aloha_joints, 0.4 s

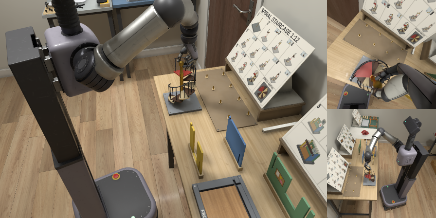R joints 130 16 42 96 131 59 -91, 456 0 226, -48 36 -80, 63 -49 -60, 19, tips 13 22 105, 20 52 106, 5 55 105, -9 36 47. Torso joints 831. Base. Camera -18 -874 856, 29 68 -67, 90 -43 -5
[2.261, 0.273, 0.735, 1.682, 2.287, 1.031, -1.583, 0.23, 0.013, 0.022, 0.105, 0.020, 0.052, 0.106, 0.005, 0.055, 0.105, -0.009, 0.036, 0.047, 0.831, 0.000, 0.000, 0.000]

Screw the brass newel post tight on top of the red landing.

[2.263, 0.274, 0.735, 1.682, 2.288, 1.032, -1.583, 0.40, 0.013, 0.016, 0.105, 0.020, 0.063, 0.105, 0.005, 0.063, 0.106, -0.009, 0.035, 0.049, 0.831, 0.000, 0.000, 0.000]
